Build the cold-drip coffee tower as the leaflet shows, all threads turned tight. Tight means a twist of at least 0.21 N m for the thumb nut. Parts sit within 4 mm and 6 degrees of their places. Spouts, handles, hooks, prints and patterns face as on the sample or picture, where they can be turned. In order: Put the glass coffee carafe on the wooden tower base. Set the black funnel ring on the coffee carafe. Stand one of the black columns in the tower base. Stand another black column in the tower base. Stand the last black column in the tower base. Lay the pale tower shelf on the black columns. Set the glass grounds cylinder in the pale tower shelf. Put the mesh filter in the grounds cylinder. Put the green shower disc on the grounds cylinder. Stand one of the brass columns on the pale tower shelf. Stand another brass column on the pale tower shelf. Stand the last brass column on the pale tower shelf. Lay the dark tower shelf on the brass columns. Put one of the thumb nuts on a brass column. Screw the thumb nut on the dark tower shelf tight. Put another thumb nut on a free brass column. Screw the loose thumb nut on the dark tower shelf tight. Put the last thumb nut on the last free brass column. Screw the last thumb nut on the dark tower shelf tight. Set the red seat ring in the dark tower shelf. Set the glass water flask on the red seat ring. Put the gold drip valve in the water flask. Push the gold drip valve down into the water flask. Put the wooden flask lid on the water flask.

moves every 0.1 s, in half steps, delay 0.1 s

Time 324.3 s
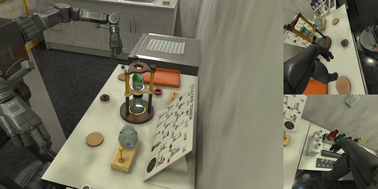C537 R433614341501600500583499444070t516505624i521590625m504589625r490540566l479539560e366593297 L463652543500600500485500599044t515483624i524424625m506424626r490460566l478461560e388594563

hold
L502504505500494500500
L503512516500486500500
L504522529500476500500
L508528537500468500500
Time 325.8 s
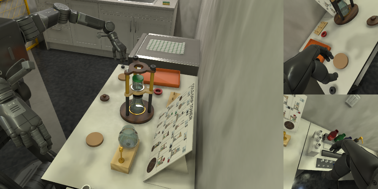C537 R434615341500600500583500444070t516505624i521590625m504589625r490540566l479539560e366593297 L470672568499600499420500560044t515483624i524424625m506424626r490460566l478461560e386594564

L515538559502462501500e533492493
L514534554502460501500
L512528547503460499500
L510526542503462499500
L509526540503464499500
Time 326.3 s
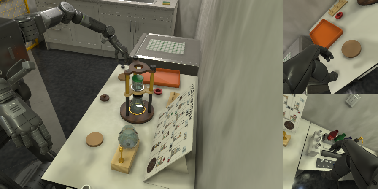C537 R434615341500600500583500444070t516505624i521590625m504589625r490540566l479539560e366593297 L473682583500600500404500529044t515483624i524424625m506424626r490460566l478461560e393593562

L508524535500466500500e520508492
L507520528500472500500e517510494
L506516517500480500500
L502510507
hold
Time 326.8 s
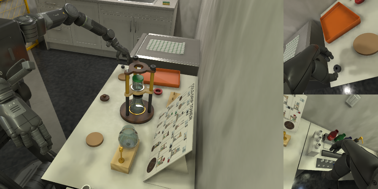C537 R434615341500600500583500444070t516505624i521590625m504589625r490540566l479539560e366593297 L475688590499600499400499504044t515483624i524424625m506424626r490460566l478461560e397596561

L499498497503500499500
L499496497
hold
hold
hold
hold
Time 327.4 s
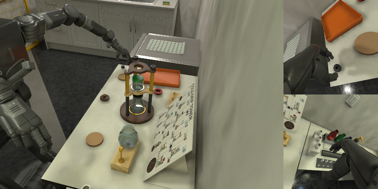C537 R434615341500600500583500444070t516505624i521590625m504589625r490540566l479539560e366593297 L475688590500600500400500504044t515483624i524424625m506424626r490460566l478461560e397596561

L501496496
hold
hold
hold
L499506497
L499516497
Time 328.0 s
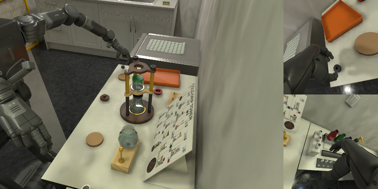C537 R434615341500600500583500444070t516505624i521590625m504589625r490540566l479539560e366593297 L475688590500600500400500504044t515483624i524424625m506424626r490460566l478461560e397596561

L499522497
L496526500
L498530499
L498526499
hold
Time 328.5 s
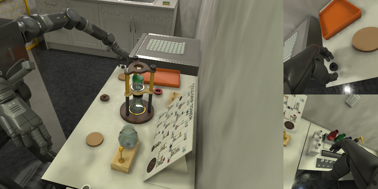C537 R434615341500600500583500444070t516505624i521590625m504589625r490540566l479539560e366593297 L475696590500600500400500504044t515483624i524424625m506424626r490460566l478461560e398603560

L499500497
hold
hold
Lt501495500i498502500m499503500
Lt500497501i499502501m499502501
Lt500497501i500504500m499504499
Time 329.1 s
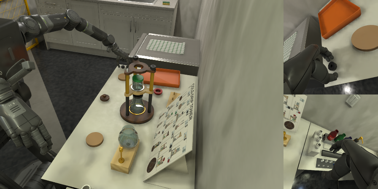C537 R434615341500600500583500444070t516505624i521590625m504589625r490540566l479539560e366593297 L475696590500600500400500504041t515481624i523425625m506425626r490460566l478461560e398603560

Lt500496501i501504500m499504499
Lt500495500i500504499m499504499
Lt500494500i500504499m499504499
Lt501494500i500504499m499504499
Lt501494500i500504499m500504499
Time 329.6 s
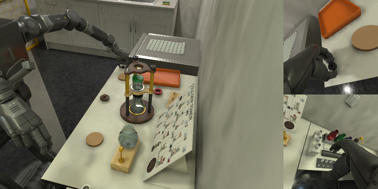C537 R434615341500600500583500444070t516505624i521590625m504589625r490540566l479539560e366593297 L475696590500600500400500504029t515474625i523431625m504431624r490460566l478461560e398603560

Lt501494500i499504499m500504499
Lt501493499i499504499m500504498
Lt500492499i499504499m500504499
Lt499492499m500504499
Li500504499m500504498
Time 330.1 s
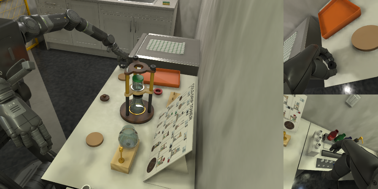C537 R434615341500600500583500444070t516505624i521590625m504589625r490540566l479539560e366593297 L475696590500600500400500504022t516471626i523433624m504435623r490460566l478461560e398603560

L500490496
L500476489500498500500
L501460473
L502444449498496499500
L501434428498496499500
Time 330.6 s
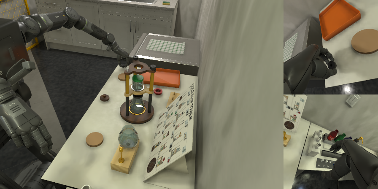C537 R434615341500600500583500444070t516505624i521590625m504589625r490540566l479539560e366593297 L475691586500600500400500503022t515471626i523433624m503436623r490460566l478461560e394596562

L502428420498494499500
Re503500499 L503428416497494501500e472440507
L504430414499494502500
L504432414499494502500
L505430412498494499500
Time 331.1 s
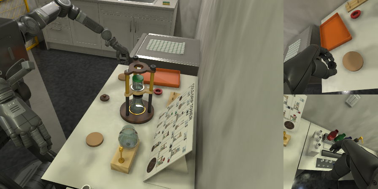C537 R434615341500600500583500444070t516505624i521590625m504589625r490540566l479539560e366593297 L476673566500600499400500498022t515471626i523433624m503436623r490460566l478461560e387580563

L502430413498494499500
L503430412498494499500
L502432413500494500500
L502434413500494500500
L503434412500494500500
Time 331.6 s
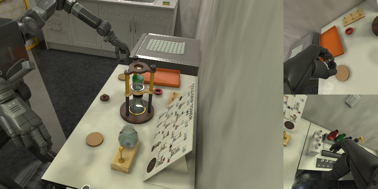C537 R434615341500600500583500444070t516505624i521590625m504589625r490540566l479539560e366593297 L477655543500600499400500493022t515471626i523433624m503436623r490460566l478461560e384574563

L503436412499494502500
L503438412499494502500
L501438411500494500500
L501440411500494500500
L499440410500494500500
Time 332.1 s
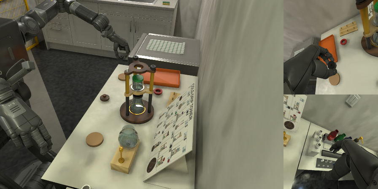C537 R434615341500600500583500444070t516505624i521590625m504589625r490540566l479539560e366593297 L477639520501600499401500487022t515471626i523433624m503436623r490460566l478461560e390583563

L499442410499494502500
L500444408499492502500e595606456
L505450406499492502500e605584441
L508452403500494500500e611560424
L511458400502496501500e612538411
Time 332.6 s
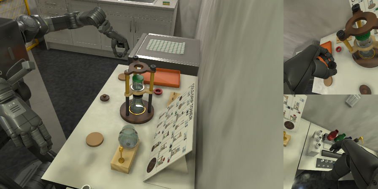C537 R434615341500600500583500444070t516505624i521590625m504589625r490540566l479539560e366593297 L478624496500600498402500481022t515471626i523433624m503436623r490460566l478461560e414607550

L516464399502496501500e597508416
L523470398e587476419
L526476401500498500500e575456425
L529482404e562450429
L531482405500498500500e553442430
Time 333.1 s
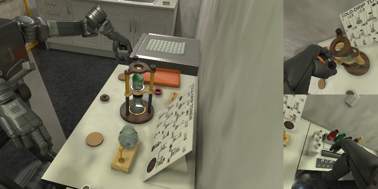C537 R434615341500600500583500444070t516505624i521590625m504589625r490540566l479539560e366594297 L484617470500600499402500478022t515471626i523433624m503436623r490460566l478461560e437601529

L527490421e540448442
Re500502500 L520498441500500500500e526458458
L510502467e513476477
hold
hold
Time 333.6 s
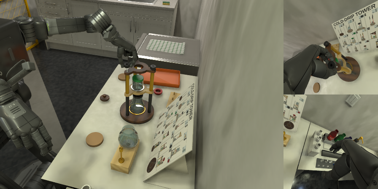C537 R434615341500600500583500444070t516505624i521590625m504589625r490540566l479539560e366593297 L490615453500600500403500477022t515471626i523433624m503436623r490460566l478461560e443592520

hold
hold
hold
hold
hold
L496498505
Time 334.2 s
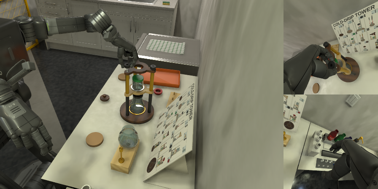C537 R434615341500600500583500444070t516505624i521590625m504589625r490540566l479539560e366593297 L490615453500600500403500477022t515471626i523433624m503436623r490460566l478461560e443592520

hold
hold
hold
hold
L499498502497500503500
L499496502493500506500
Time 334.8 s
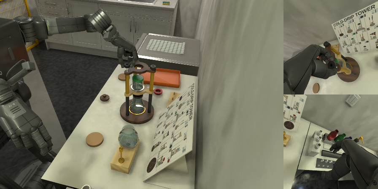C537 R434615341500600500583500444070t516505624i521590625m504589625r490540566l479539560e366593297 L490615454499600499403499477022t515471626i523433624m503436623r490460566l478461560e443592521

L500496504492500510500
L500498504492500510500
L499502502
L497506501
L497508501
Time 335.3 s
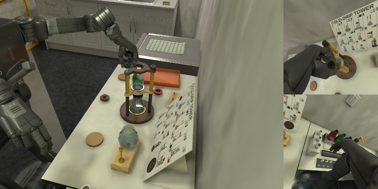C537 R434615341500600500583500444070t516505624i521590625m504589625r490540566l479539560e366593297 L490616454493600494403492478022t515471626i523433624m503436623r490460566l478461560e442593521

L499508502
L497508501
L497510501
L497510501
L497508501
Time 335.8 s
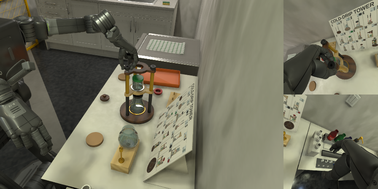C537 R434615341500600500583500444070t516505624i521590625m504589625r490540566l479539560e366593297 L490619454493600494403492478022t515471626i523434624m503435622r490460566l478461560e442594522

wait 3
L498498499
hold
L497498497
hold
L497498501
L498498499
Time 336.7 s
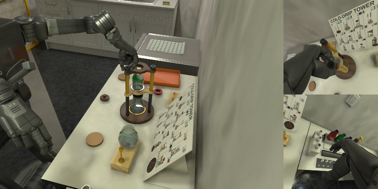C537 R434615341500600500583500444070t516505624i521590625m504589625r490540566l479539560e366593297 L490620454493600494403492478022t514471626i523434624m503435623r490460566l478461560e442595522

hold
hold
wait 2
L495498496505502491500
L495498496512506485500
L494498498509526488500
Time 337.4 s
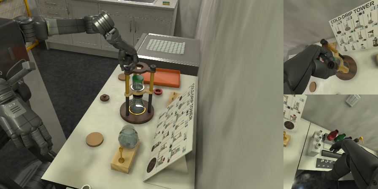C537 R434615341500600500583500444070t516505624i521590625m504589625r490540566l479539560e366593297 L490620454498600498402498479022t514470626i523433624m503435623r490460566l478461560e442594522

L496498499504550495500
L497498501501572498500
L497498501500586500500
L497498501498592499500
L497498501498592499500
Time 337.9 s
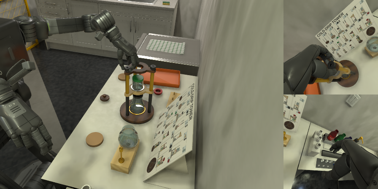C537 R434615341500600500583500444070t516505624i521590625m504589625r490540566l479539560e366593297 L490620454499600500409499541022t514470626i523433624m503435623r490460566l478461560e435596532

L499498502499592497500
L499498502499594497500e496502505
L499498502498594499500
L500498500498594499500
L500498500501596498500
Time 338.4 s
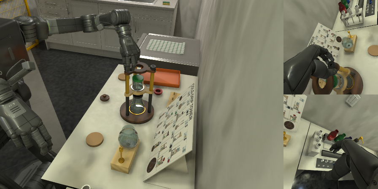C537 R434615341500600500583500444070t516505624i521590625m504589625r490540566l479539560e366593297 L490620455499600500469500595021t515471626i523433624m503435623r490460566l478461560e436598531

L500498500501594498500
L500498500501594498500
L500498500500594500500
L500498500500596500500
L498498499501590498500e534458419
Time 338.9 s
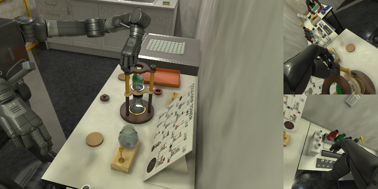C537 R434615341500600500583500444070t516505624i521590625m504589625r490540566l479539560e366593297 L491620455499600499551501586021t516470626i523433624m503436622r490460566l478461560e446597512

L498498499501576498500t498492498e524448434
L498498499503560499500t497491498e516450446
Re498500499 L498498499503550499500e509444452
L498498499503548499500e503428456
L498498499503546499500e501428451
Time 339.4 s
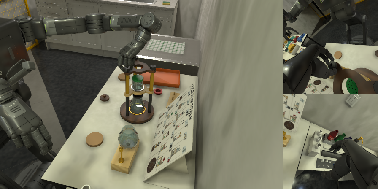C537 R434615341500600500583500444070t516505624i521590625m504589625r490540566l479539560e366593297 L491620455500600499589501546021t516470626i523433624m504436622r490460566l478461560e449582499

L498498499503544499500e499434446
L498498499501538498500e497440445
L499498502501522498500
hold
L497498503502502501500
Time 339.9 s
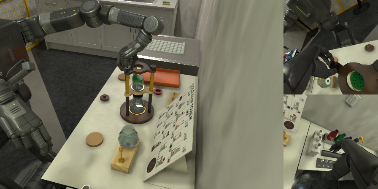C537 R434615341500600500583500444070t516505624i521590625m504589625r490540566l479539560e366594297 L491620454500600499597500523020t516470626i523432624m504436622r490460566l478461560e449571490

hold
Lt498493499
Lt499497500i500502500m500501500
Lt501500500i500499500m500501500
L496498500502480501500t500501500m500499500
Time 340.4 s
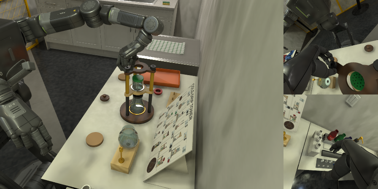C537 R434615341500600500583500444070t516505624i521590625m504589625r490540566l479539560e366594297 L491620454500600500598500522022t515470627i523432625m503436623r490460566l478461560e449571490

L496498500502452501500t500501499i500498500m500498500
L495498502500422500500t500502499i500497500m500497500
L494500504498402499500t500503499i500496500m500496500e477500613
L494498504500390500500t501508499i500494501m501492502e466512626
L497496503498388499500t501508498m502493502
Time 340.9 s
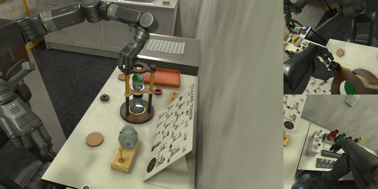C537 R434615341500600500583500444070t516505624i521590625m504589625r490540566l479539560e366593297 L491620454499600501560499580032t515476626i523427625m504431623r490460566l478461560e444571512

L499496502498388499500t500504499i500498501m502496502
L497496501499388497500t500500499i500501500m502500501e443478590
L498496499499394497500t500498500i500503500m501502501
L496496499498402499500t500498500i500504500e450458548
L498498499498410499500m500501500
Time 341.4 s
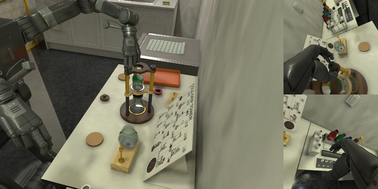C537 R434615341500600500583500444070t516505624i521590625m504589625r490540566l479539560e366593297 L491620454500600500469500595037t515479624i523427625m506428625r490460566l478461560e431566532

L497498501498418499500
L498498499500424500500e474434488
L496496499500428500500e483438477
L498496499500428500500e495464479
L497498501500426500500e508492484
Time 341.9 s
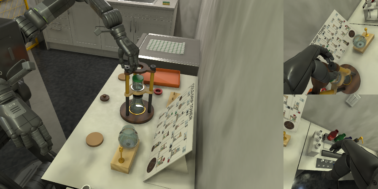C537 R434615341500600500583500444070t516505624i521590625m504589625r490540566l479539560e366593297 L490620454500600500416500554035t515479624i523429625m506429625r490460566l478461560e426552530

L499498502500422500500e520508480
L500498500500410500500e534516466
L500498500500396500500
L500498500500390500500
L499498497500388500500
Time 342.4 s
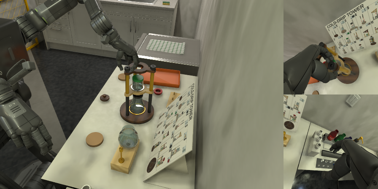C537 R434615341500600500583500444070t516505624i521590625m504589625r490540566l479539560e366593297 L491620454500600499404500473035t515479624i523429625m506429625r490460566l478461560e433552518

L498498499502388501500e532482395
L497498501502390501500
L497498501500404500500
L497500501500422500500e518508434
L497498503500454500500
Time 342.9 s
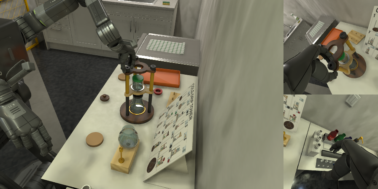C537 R434615341500600500583500444070t516505624i521590625m504589625r490540566l479539560e366593297 L491620454501600500461500408035t515479624i523429625m506429625r490460566l478461560e440551495

L497498503500484500500
hold
hold
hold
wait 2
L500500504
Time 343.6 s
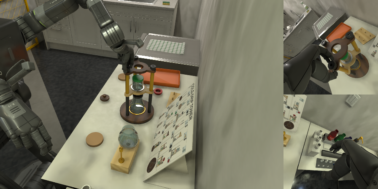C537 R434615341500600500583500444070t516505624i521590625m504589625r490540566l479539560e366593297 L491620454500600500468500405035t515479624i523429625m506429625r490460566l478461560e441551494

hold
hold
hold
Lt500498500i500503500m500502500
L497496503500506500500t500495500i500505500m500505500
L497496503500530500500i500505500
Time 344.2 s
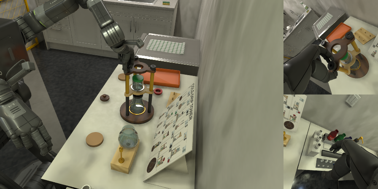C537 R434615341500600500583500444070t516505624i521590625m504589625r490540566l479539560e366593297 L491620454500600500466500406031t515477624i523431626m506431625r490460566l478461560e441551494

L499498504500560500500t500495500i500504500m500504500
L499498504499586502500t500498500i500501500m500501500e481492570
L497498503499602502500t500495499i500503499m500502499r500500499l501499499
L497498503498608499500t500491497i500505498m500504498r500500497l501500497e470510598
L499498504498610499500t500489497i500505498m500505498l501500497
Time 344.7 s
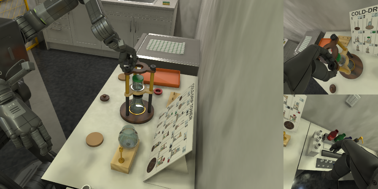C537 R434615341500600500583500444070t516505624i521590625m504589625r490540566l479539560e366593297 L491620454499600500410500456022t516472624i524436625m506434625r490460565l479461559e435551513

L499498504498610499500r500500497l501500497e466536598
L499498504498608499500t499489497i499505499m500505499r500500497l501499497
L499496502498600499500
L501496503498592499500r500500497l500500498e481540551
L501496503498586499500r500499497l500500498
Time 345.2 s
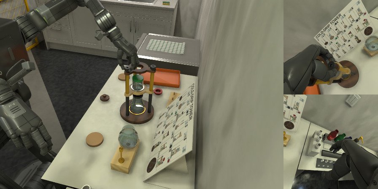C537 R434615341500600500583500444070t516505624i521590625m504589625r490540566l479539560e366593297 L490620454499600501411499546021t516471624i524436625m506435625r490460561l479460554e428561533

L501496503498584499500e504556525
L502496501498582499500e516574514
L501498503498584499500r500499498l500499498
L501498503499588502500
L502496501499594502500
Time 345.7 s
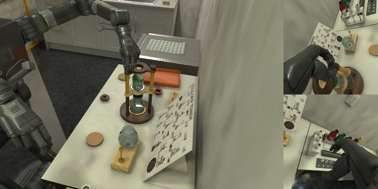C537 R434615341500600500583500444070t516505624i521590625m504589625r490540566l479539560e366593297 L490620455501600501467499595021t517471624i524436625m506435625r490459557l478459552e432575534

L502498501499604502500i499506499m500505498r500499499l500499499
L500498500499610502500
L500496500499612502500e556510401
L500498500499610502500t497491498i499506498r499499499
L500498500501612503500
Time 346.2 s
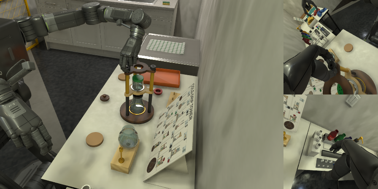C537 R434615341500600500583500444070t516505624i521590625m504589625r490540566l479539560e366593297 L491620455501600500559500581021t517471624i524435626m506435625r490458556l478459551e445580514

L498496499501604503500t497493498i499506498e533492382
L499496497501578503500e517480408
L497498497502556501500i499505499m500505498e505464434
L496498499500544500500t498492498e497448444
L498496499500526500500t498491497i499506498
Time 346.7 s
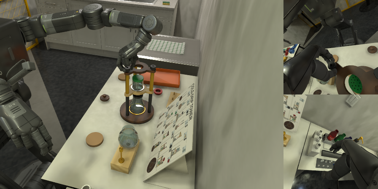C537 R434615341500600500583500444070t516505624i521590625m504589625r490540566l479539560e366593297 L491620455500600500597500526021t516471624i523436625m506435625r489457556l478458551e449573493

Lt498490497
L498496499m500505498
hold
hold
Lt499495499i500503499m500503499
